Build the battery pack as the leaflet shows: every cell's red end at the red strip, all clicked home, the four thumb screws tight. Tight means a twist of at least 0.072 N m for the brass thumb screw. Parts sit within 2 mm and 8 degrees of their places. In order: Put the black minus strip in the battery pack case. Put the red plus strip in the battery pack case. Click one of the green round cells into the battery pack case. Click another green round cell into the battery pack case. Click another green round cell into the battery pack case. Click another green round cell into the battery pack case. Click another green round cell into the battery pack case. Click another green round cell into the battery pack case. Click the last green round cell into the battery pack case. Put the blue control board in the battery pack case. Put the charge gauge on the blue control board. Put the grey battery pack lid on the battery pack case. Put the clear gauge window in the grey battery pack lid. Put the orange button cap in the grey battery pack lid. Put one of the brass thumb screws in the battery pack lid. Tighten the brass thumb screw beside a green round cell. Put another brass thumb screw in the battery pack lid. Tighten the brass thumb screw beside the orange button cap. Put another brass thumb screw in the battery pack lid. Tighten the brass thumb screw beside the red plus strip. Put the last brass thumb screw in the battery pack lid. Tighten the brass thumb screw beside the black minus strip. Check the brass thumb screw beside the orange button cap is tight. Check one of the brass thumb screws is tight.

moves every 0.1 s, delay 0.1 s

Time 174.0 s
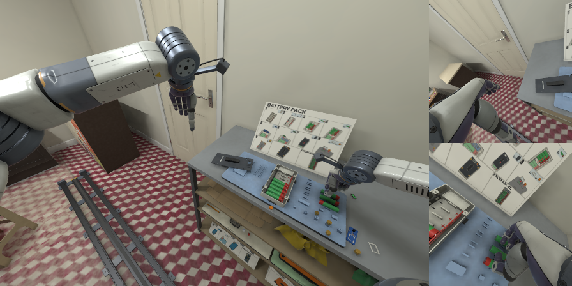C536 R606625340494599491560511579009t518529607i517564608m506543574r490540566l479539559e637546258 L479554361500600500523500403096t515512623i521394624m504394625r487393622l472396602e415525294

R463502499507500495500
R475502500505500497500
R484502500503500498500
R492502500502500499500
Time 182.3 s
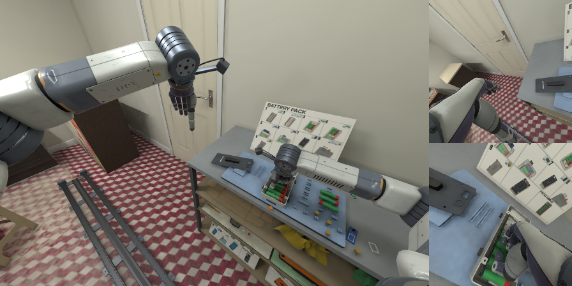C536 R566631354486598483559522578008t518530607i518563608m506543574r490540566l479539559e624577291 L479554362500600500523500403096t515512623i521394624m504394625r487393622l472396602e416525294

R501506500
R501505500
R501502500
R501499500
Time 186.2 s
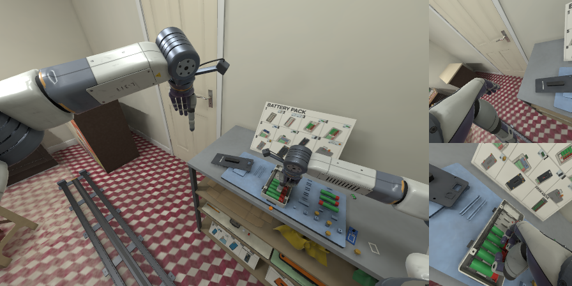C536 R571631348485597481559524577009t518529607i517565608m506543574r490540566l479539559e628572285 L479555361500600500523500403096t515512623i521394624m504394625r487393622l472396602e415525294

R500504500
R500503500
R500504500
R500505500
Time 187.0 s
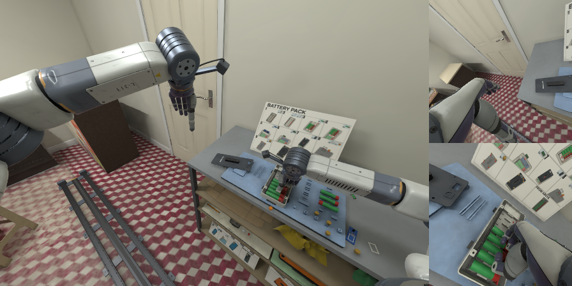C536 R571632349486597482559523578008t518529607i518562606m506543574r490540566l479539559e628573285 L479554361500600500523500403096t515512623i521394624m504394625r487393622l472396602e415525294

R500508499
Ri499503503
Ri499504503
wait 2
R500506499i499505503
R500505499
R500503499i499505504
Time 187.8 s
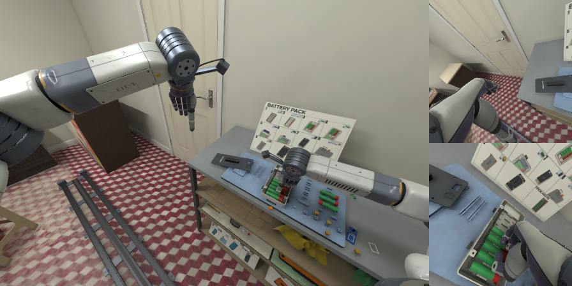C536 R571632349486597483559522578008t518530607i518562607m506543574r490540566l479539559e628573285 L479554361500600500523500403096t515512623i521394624m504394625r487393622l472396602e416525294

R500501499i499505504
R501500500i499505503
R502500501
R504501503i499505502
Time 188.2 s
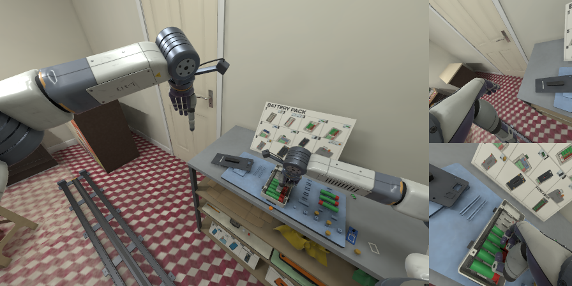C536 R571631349486597481558524578009t518530607i518564609m506543574r490540566l479539559e628572285 L479554361500600500523500403096t515512623i521394624m504394625r487393622l472396602e415525294

R504502504
R504504504i499503501
R503505504
R503505503i500502500
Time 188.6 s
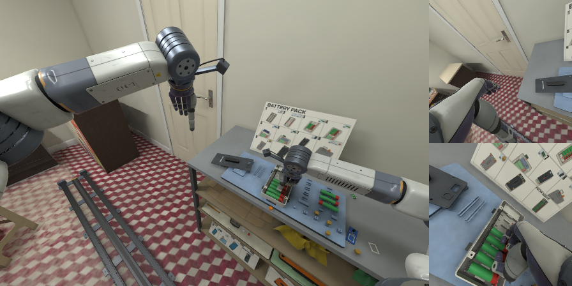C536 R572631350486597481558524578009t518529607i517565609m506543574r490540566l479539559e628572285 L479554361500600500523500403096t515512623i521394624m504394625r487393622l472396602e415525294

R503505503
R503505503i500503501
R503505504i499503501
R503505504
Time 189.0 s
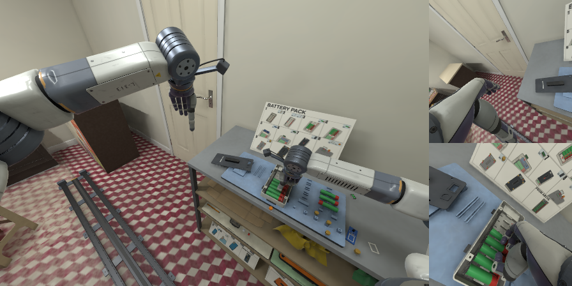C536 R573632351486597482559523578008t518530607i518563607m506543574r490540566l479539559e628572285 L479554361500600500523500403096t515512623i521394624m504394625r487393622l472396602e416525294

R503504504
R503504504i499505503
R503504503i499506504
R503504503
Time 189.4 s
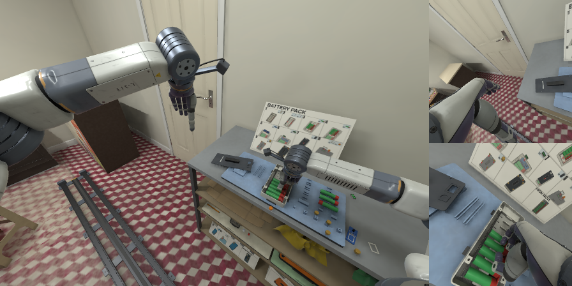C536 R574632352486597482559523578008t518530607i518562606m506543574r490540566l479539559e628573285 L479554361500600500523500403096t515512623i521394624m504394625r487393622l472396602e416525294

R503504502i499507504
hold
Ri498508504
Ri498509504
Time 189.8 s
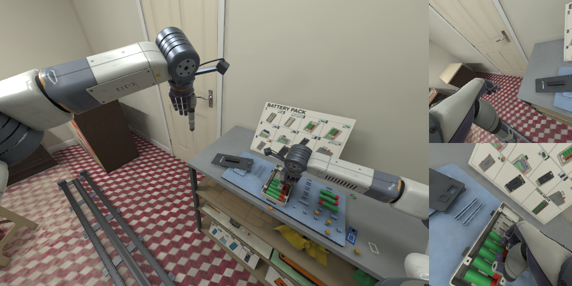C536 R574632353486597482558523578008t518530607i518562607m506543574r490540566l479539559e628573285 L479554361500600500523500403096t515512623i521394624m504394625r487393622l472396602e416525294

hold
hold
Ri498510504
hold
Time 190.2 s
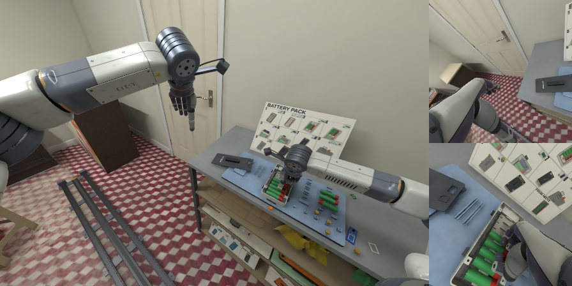C536 R574632353486597482558523578008t518530607i518563607m506543574r490540566l479539559e628573285 L479554361500600500523500403096t515512623i521394624m504394625r487393622l472396602e416525294

hold
Ri498510504
hold
hold
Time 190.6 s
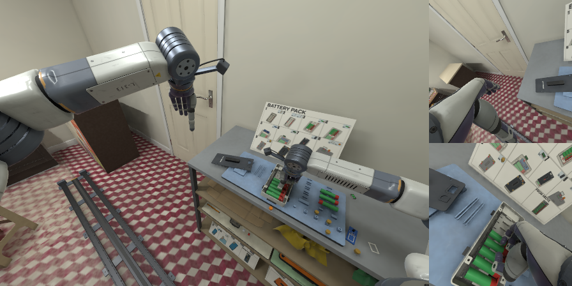C536 R574632353486597482558523578008t518530607i518564607m506543574r490540566l479539559e628573285 L479554361500600500523500403096t515512623i521394624m504394625r487393622l472396602e416525294

hold
hold
Ri498509505
hold
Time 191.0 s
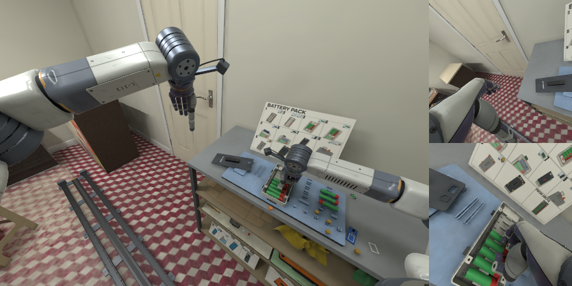C536 R574632353486597482558523578009t518530607i518564607m506543574r490540566l479539559e628573285 L479554361500600500523500403096t515512623i521394624m504394625r487393622l472396602e416525294

hold
Ri498509504
hold
hold
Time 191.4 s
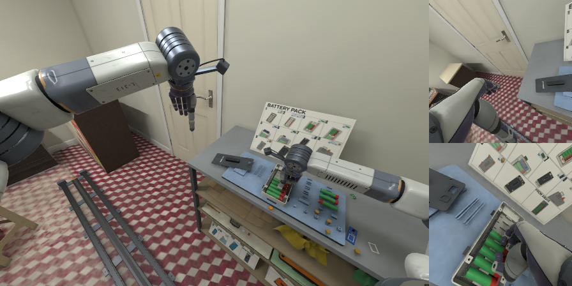C536 R574632353486597482558523578009t518530607i517564608m506543574r490540566l479539559e628573285 L479554361500600500523500403096t515512623i521394624m504394625r487393622l472396602e416525294

hold
hold
hold
hold
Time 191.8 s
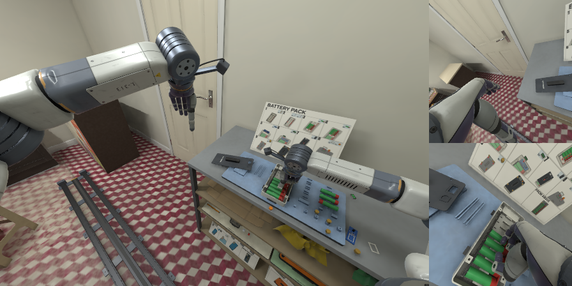C536 R574632353486597482558523578009t518530607i517565608m506543574r490540566l479539559e628573285 L479554361500600500523500403096t515512623i521394624m504394625r487393622l472396602e416525294

hold
Ri498508504
hold
hold
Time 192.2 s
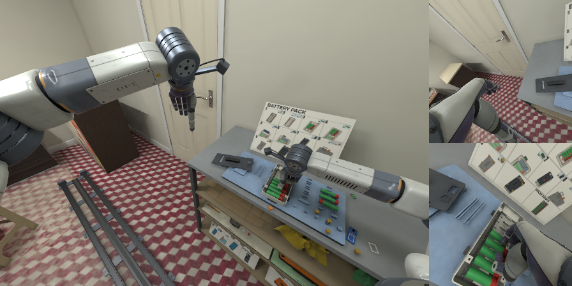C536 R574632353486597482558523578009t518529607i517565608m506543574r490540566l479539559e628572285 L479554361500600500523500403096t515512623i521394624m504394625r487393622l472396602e416525294

R502504500i499507503
R502502500
R504498500
R507493499
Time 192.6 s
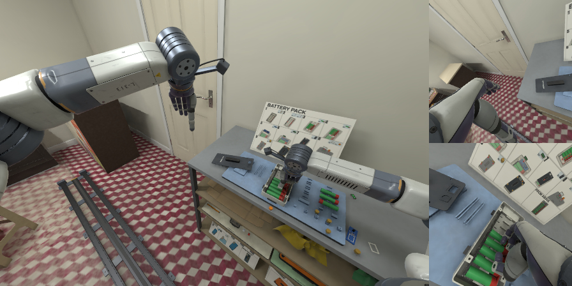C536 R574631353486597481558523578010t518529607i517566609m506543574r490540566l479539559e628572285 L479554361500600500523500403096t515512623i521394624m504394625r487393622l472396602e416525294

R515488498i499505502
R523487496499500501500i500499500
R533490493i501494498
R541495491498500501500i501494497
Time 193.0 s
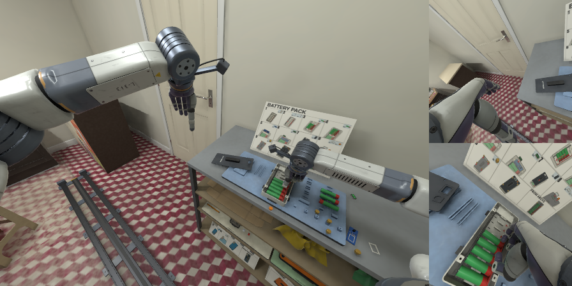C536 R582627351485597480558525577011t518529607i517568610m506543574r490540566l479539559e631566279 L479554361500600500523500403096t515512623i521394624m504394625r487393622l472396602e415525294

R550499489
R556500489498500501500
R559500488498500501500
R559500488
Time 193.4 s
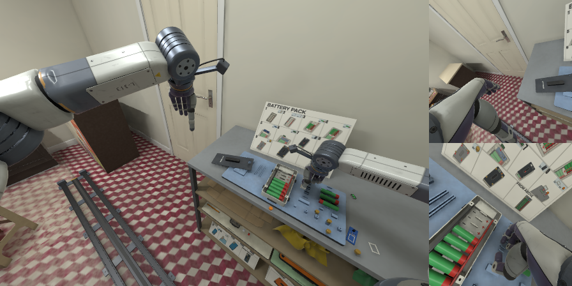C536 R600627347484596478558527577009t518529607i518565608m506543574r490540566l479539559e636554267 L479554361500600500523500403096t515512623i521394624m504394625r487393622l472396602e415525294

R558501488499500501500i500499500
R554502489499500501500e502482479
R544507491498500501500
R531511494
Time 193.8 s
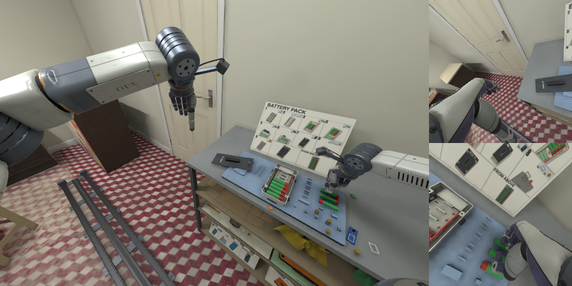C536 R622627343482595476558530576009t518530607i518564608m506543574r490540566l479539559e637546258 L479554361500600500523500403096t515512623i521394624m504394625r487393622l472396602e415525294

R518513496
R509511498
R502507499
R500504500
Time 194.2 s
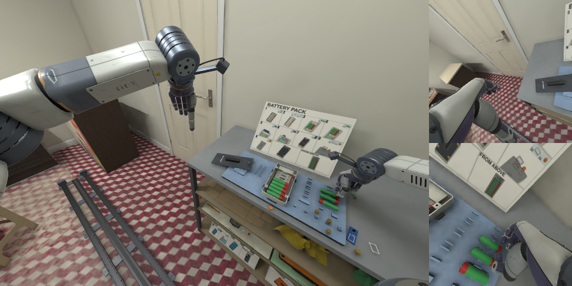C536 R629631341482595475557531576009t518530607i518564608m506543574r490540566l479539559e637546258 L479554361500600500523500403096t515512623i521394624m504394625r487393622l472396602e415525294

hold
hold
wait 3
R500501500
R500503500
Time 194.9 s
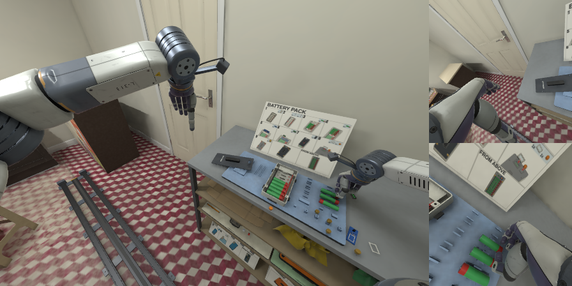C536 R629632341482595475557530576009t518530607i518564608m506543574r490540566l479539559e637546258 L479554361500600500523500403096t515512623i521394624m504394625r487393622l472396602e415525294

R500507500
R500510499
R500511499
R500509500
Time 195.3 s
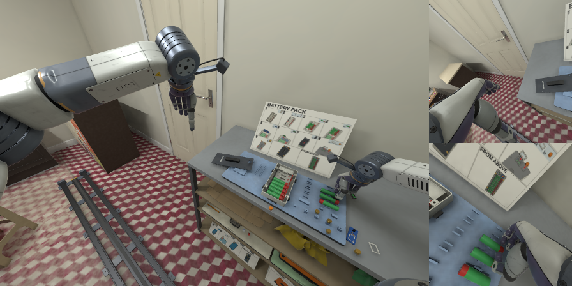C536 R629635341482595475557531576009t518530607i518564608m506543574r490540566l479539559e637547259 L479554361500600500523500403096t515512623i521394624m504394625r487393622l472396602e415525294

R500506501
hold
hold
Ri500501500
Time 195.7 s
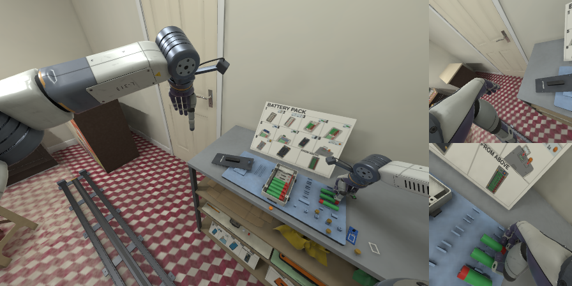C536 R629636341482595476558530576008t518530607i518563607m506543574r490540566l479539559e637547260 L479554361500600500523500403096t515512623i521394624m504394625r487393622l472396602e415525294

hold
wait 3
R500502500t500505500i500496501
R501502501
Ri501495500
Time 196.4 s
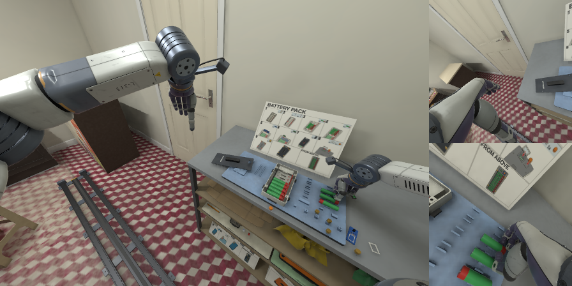C536 R629636342482595476558530576005t517532607i518561609m506543574r490540566l479539559e637547260 L479554361500600500523500403096t515512623i521394624m504394625r487393622l472396602e415525294

R500502500499500501500t500498499i501494499
Rt500501498i500497498
Rt501506496i501494496m500500498r500500498l500500498
Rt501512495i502491495m500500497r500500497l501500497
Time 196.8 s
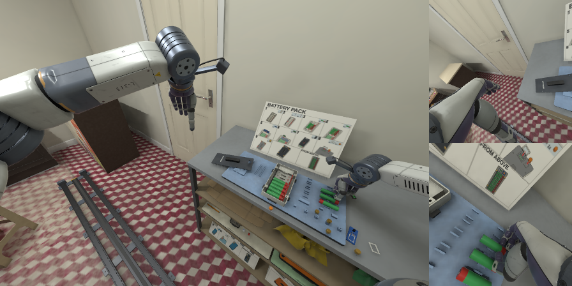C536 R629636342482595475557531576005t518531607i518560608m507543573r490540566l478539559e637548260 L479554361500600500523500403096t515512623i521394624m504394625r487393622l472396602e415525294

Rt501512494i502490494m500500497r500500497
Rt501513494i502488494m500500497r500500497l501501497
Rm500500497r500500497
Rm500500497r500500497l500500498
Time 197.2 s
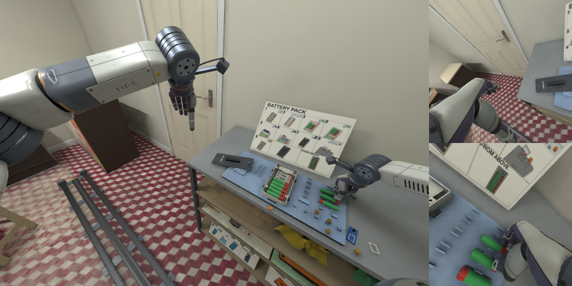C536 R629636342482595475557530576005t518532607i518560608m507543569r490540561l479540555e637548260 L479554361500600500523500403096t515512623i521394624m504394625r487393622l472396602e415525294

Rm500500497r500500497l500500498
R500501500
R500499500m500500497r500501497l500501498
R500496500
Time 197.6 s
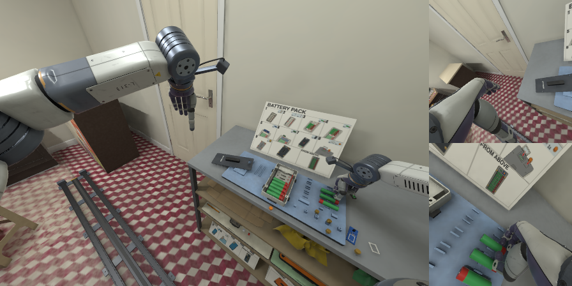C536 R629636342482595475557531576005t518532607i518560608m507543566r490540558l479540553e637548260 L479554361500600500523500403096t515512623i521394624m504394625r487393622l472396602e415525294

R500490500
R500483500m500501498r499501499l500501499
R500476500
R497474501
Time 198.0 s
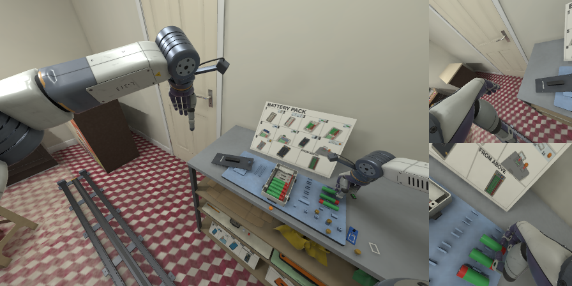C536 R629631342482595475557531576005t518532607i518560608m507544563r490541557l478542551e637546258 L479554361500600500523500403096t515512623i521394624m504394625r487393622l472396602e415525294

R493474503501500500500r500502499
R484480506502500500500
R474489511502500499500
R462497515503500499500
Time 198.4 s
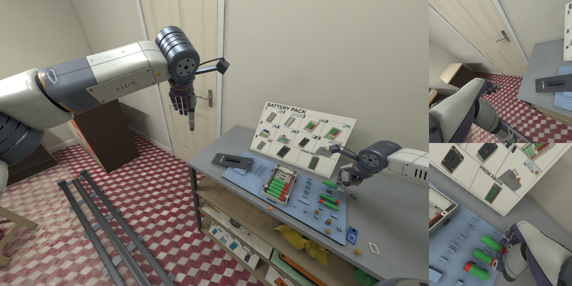C536 R624623344482596477558529576005t518532607i518560608m507544563r490543556l478542551e637545258 L479554361500600500523500403096t515512623i521394624m504394625r487393622l472396602e415525294

R453500519504501499500
R448500521505501499500
R445500522505500499500
R445500522505500499500
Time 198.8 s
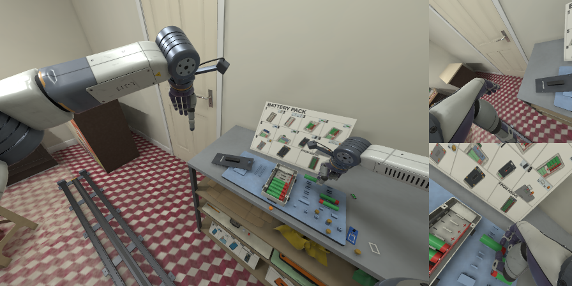C536 R604623352484597483559523578005t518532607i518560608m507544563r490543556l478542551e636555267 L479554361500600500523500403096t515512623i521394624m504394625r487393622l472396602e415525294

R447501521505500499500
R455505518504500499500
R466511513503500499500
R479513508
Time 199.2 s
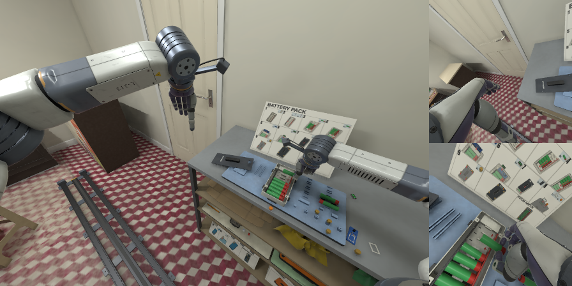C536 R587624359485598488559518579005t518532607i518560608m507544563r490543556l478542551e631567279 L479554361500600500523500403096t515512623i521394624m504394625r487393622l472396602e416525293

R489512504
R496509501
R499506500
hold
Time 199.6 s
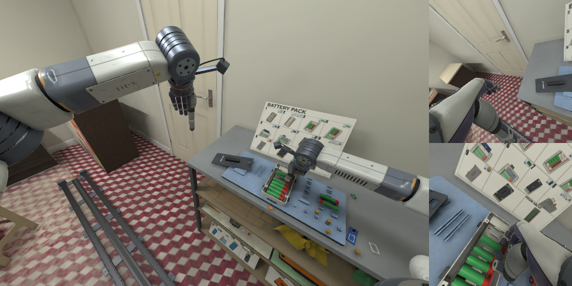C536 R583628360485598489559518579005t518532607i518560608m507544563r490543556l478542551e630570282 L479554361500600500523500403096t515512623i521394624m504394625r487393622l472396602e415525294

hold
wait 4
R501501500
R501503500
R501506500500499499500
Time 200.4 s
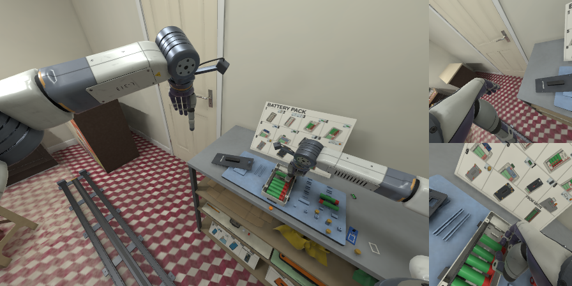C536 R584629360485598489559518579005t518532607i518560608m507544563r490543556l478542551e630570281 L479554361500600500523500403096t515512623i521394624m504394625r487393622l472396602e415525294

R501508500
R500508500
R500507500
R500505500
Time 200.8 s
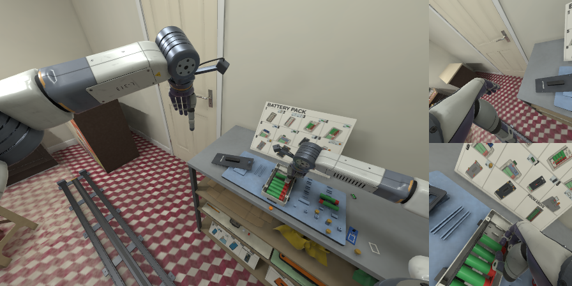C536 R584632360486598489559517579005t518532607i518560608m507544563r490543556l478542551e630571282 L479554361500600500523500403096t515512623i521394624m504394625r487393622l472396602e415525294

R500504500
R499503500
R499502500
hold
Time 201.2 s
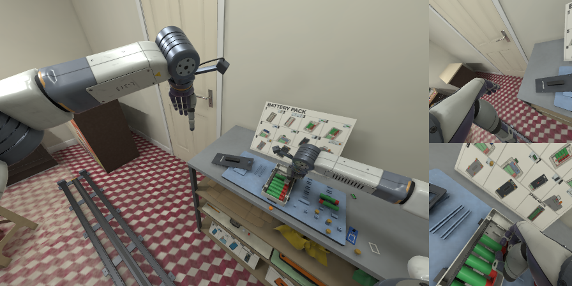C536 R584633360486598489559517579005t518532607i518560608m507544563r490543556l478542551e629571282 L479554361500600500523500403096t515512623i521394624m504394625r487393622l472396602e415525294

hold
R500500500t500510495i502491496
Rt500503499i501497499
Rt500499500i500501500
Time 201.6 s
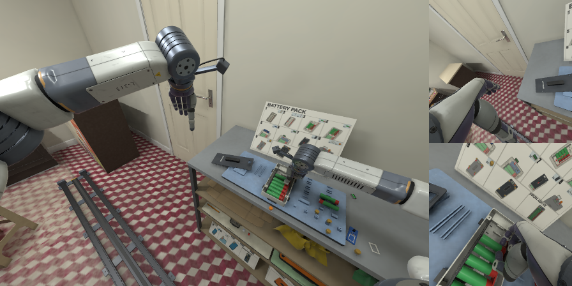C536 R584633360486598489559517579005t518532607i518560609m507544563r490543556l478542551e629571282 L479554361500600500523500403096t515512623i521394624m504394625r487393622l472396602e415525294

Rt500496500i499503500
hold
hold
Rt500501500i500502500m500499505r500499502l500500502
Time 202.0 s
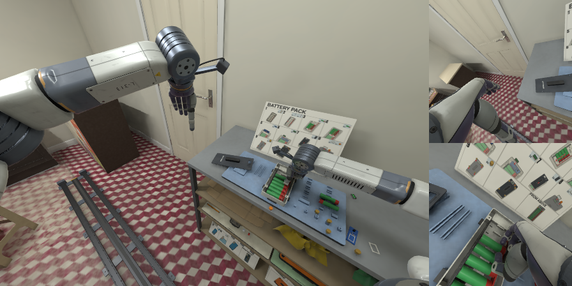C536 R584633360486598489559517579010t518528607i518563609m507544563r490543556l478542551e629571282 L479554361500600500523500403096t515512623i521394624m504394625r487393622l472396602e415525294

R500499500i500501499m500498507r500498506l501498505
R500498500i500501499m500499508r500499504l500499503
R500494500m500500506r500497504l501498505
R499491501r500498504e500494502
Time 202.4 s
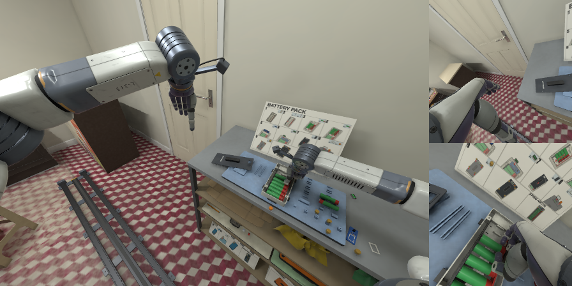C536 R584632360486598489559517579009t518530607i518564608m507543572r490540562l479540557e630571282 L479554361500600500523500403096t515512623i521394624m504394625r487393622l472396602e415525294

R497492507499500498500m500501502l501499504e496501508
R495496512498500497500l500500502e491508515
R495502513498500497500m500500501r500500502
R497505511498501498500r500501501
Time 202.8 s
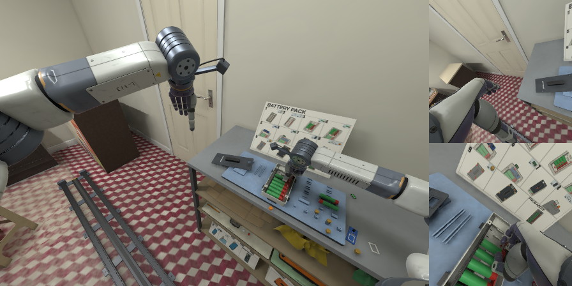C536 R582630364489599487559517579009t518530607i518564608m507543574r490539565l479539559e627572286 L479554361500600500523500403096t515512623i521394624m504394625r487393622l472396602e415525294

R499506506r500501501
R499507502
R500509500
R500510500
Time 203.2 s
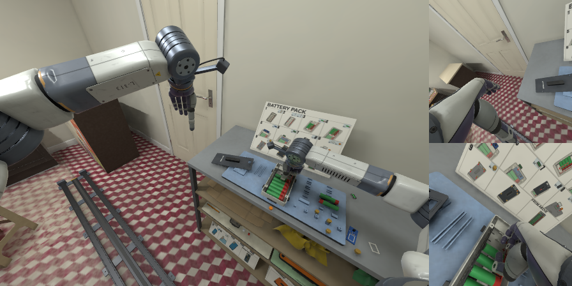C536 R582632365490598486560517578008t517531606i518564608m507543574r490540566l479539559e626574288 L479554361500600500523500403096t515512623i521394624m504394625r487393622l472396602e415525294

R500509500t500499501
R500507500
hold
hold
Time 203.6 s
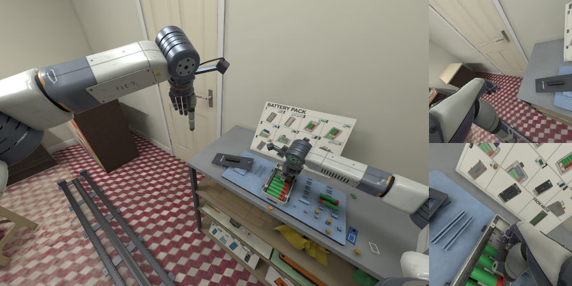C536 R582633366489598486560517578008t517531605i518564608m507543574r490540566l479539559e626575288 L479554361500600500523500403096t515512623i521394624m504394625r487393622l472396602e416525294

R500505499t501498503
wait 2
R500504499
R500502499t501497504
R501497498
R502492497
R507486494t500497502
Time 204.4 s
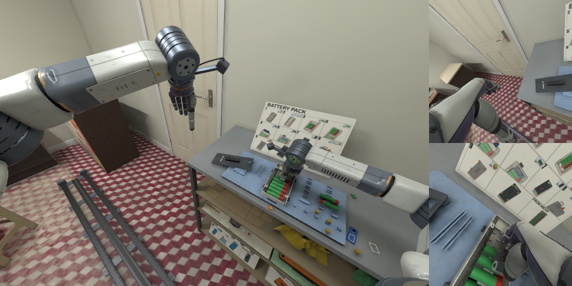C536 R582632365489598486560518578009t518530608i518564608m507543574r490540566l479539559e626574287 L479554361500600500523500403096t515512623i521394624m504394625r487393622l472396602e415525294

R514482490500500501500t500500499
R523484483499500501500t499501498
R531490477497500502500
R540496472496500502500
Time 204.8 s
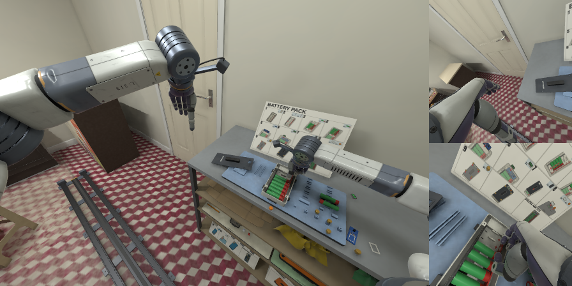C536 R589627360489598485560519578010t518529607i518564608m507543574r490540566l479539559e631567280 L479554361500600500523500403096t515512623i521394624m504394625r487393622l472396602e415525294

R545498468496500503500t500501499
R548500465497500503500
R548500465497500503500
R547501466496500503500
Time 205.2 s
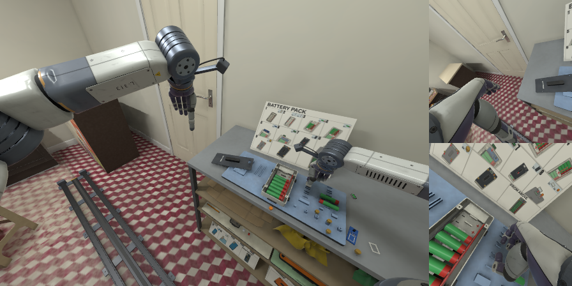C536 R606626348485597481559524577009t517530606i518564608m507543574r490540566l479539559e637551264 L479554361500600500523500403096t515512623i521394624m504394625r487393622l472396602e415525294

R543502470496500503500
R534507476
R524512483498500501500
R514513490
